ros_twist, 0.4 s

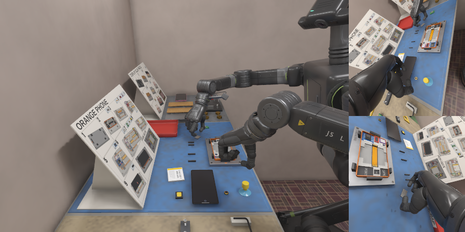R 540 -20 17, 0 0 -100, 40 92 0, 18, tips 17 24 106, 17 70 108, 7 44 74, -10 40 66, -21 39 59. L 379 325 107, 0 -1 -100, -83 56 -1, 14, tips 17 -26 106, 17 -67 107, 6 -44 74, -10 -40 66, -22 -39 60. Base. Camera 399 875 470, 25 -90 -37, -97 -25 -5

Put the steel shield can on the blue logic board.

right_twist: {linear: {x: 0.000, y: 0.000, z: 0.000}, angular: {x: 0.00, y: 0.00, z: 0.00}}
right_gripper: {position: 0.018}
right_thumb: {thumb_x: 0.000, thumb_y: 0.000, thumb_z: 0.000}
right_index: {index_x: 0.000, index_y: 0.000, index_z: 0.000}
right_middle: {middle_x: 0.000, middle_y: 0.000, middle_z: 0.000}
right_ring: {ring_x: 0.000, ring_y: 0.000, ring_z: 0.000}
right_little: {little_x: 0.000, little_y: 0.000, little_z: 0.000}
left_twist: {linear: {x: -0.003, y: 0.015, z: 0.001}, angular: {x: 0.01, y: 0.01, z: 0.03}}
left_gripper: {position: 0.015}
left_thumb: {thumb_x: 0.000, thumb_y: 0.000, thumb_z: 0.000}
left_index: {index_x: 0.000, index_y: 0.000, index_z: 0.000}
left_middle: {middle_x: 0.000, middle_y: 0.000, middle_z: 0.000}
left_ring: {ring_x: 0.000, ring_y: 0.000, ring_z: 0.000}
left_little: {little_x: 0.000, little_y: 0.000, little_z: 0.000}
cmd_vel: {linear: {x: 0.000, y: 0.000}, angular: {z: 0.000}}
